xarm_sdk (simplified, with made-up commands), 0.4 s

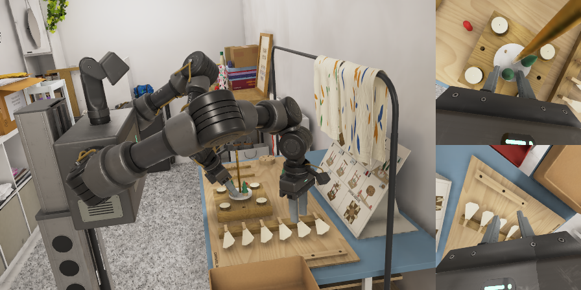R 589 -263 881, 0 0 -100, -70 -71 0, 37. L 440 65 822, 46 15 -87, 27 -96 -3, 37. Base. Camera 349 -1137 1407, 5 95 -32, 99 -8 -11
right.set_servo_cartesian([589.3, -263.3, 881.2, -180.0, 0.1, -44.8])
right.set_gripper_position(284)
left.set_servo_cartesian([440.1, 64.5, 822.5, -178.1, -28.9, 14.6])
left.set_gripper_position(283)
base.move(0.0, 0.0, 0.0)

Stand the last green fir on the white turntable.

right.set_servo_cartesian([589.2, -263.1, 881.3, -180.0, 0.1, -44.8])
left.set_servo_cartesian([437.2, 63.7, 828.4, -178.2, -28.9, 14.6])
